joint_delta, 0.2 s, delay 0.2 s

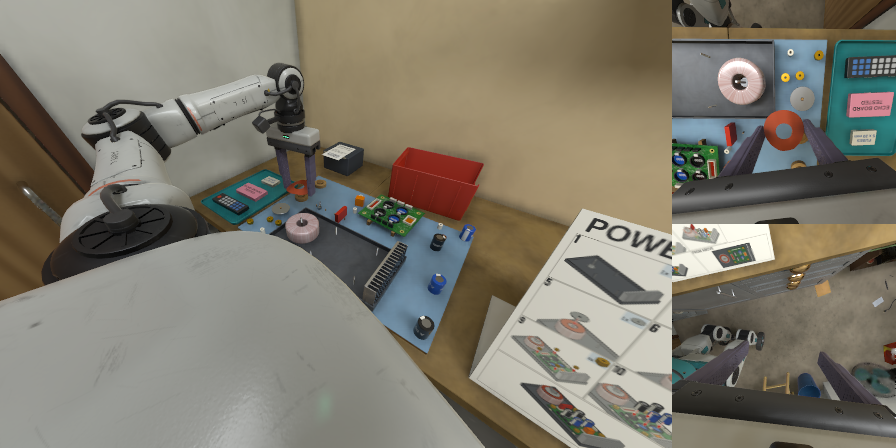R joints 30 117 -7 120 123 -99 23, 275 -416 216, 0 0 -100, 0 -100 0, 128. L joints 85 98 -75 94 -89 100 26, 320 590 89, 0 0 -100, -50 87 0, 72. Torso joints 364. Base. Head 58 42. Camera 115 71 439, 40 63 -67, 84 -54 0

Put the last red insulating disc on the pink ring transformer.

R501500499501500501500500 L511568511709551506780499 B500500500 E499500
